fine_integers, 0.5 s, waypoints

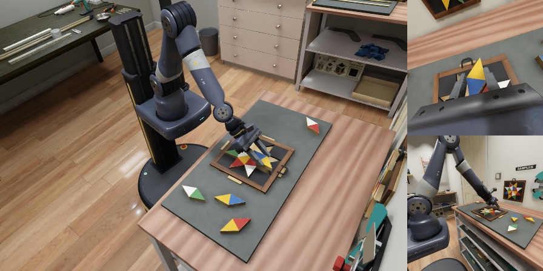R 604 14 77, 73 14 -67, 18 -98 0, 40. Base. Camera 998 -530 845, -58 43 -69, 67 74 -10
60439,1436,7679,-27914,-2490,-12405,3982,0,0,0

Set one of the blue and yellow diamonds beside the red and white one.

60546,1886,7123,-27998,-2372,-12277,3172,-2,12,3
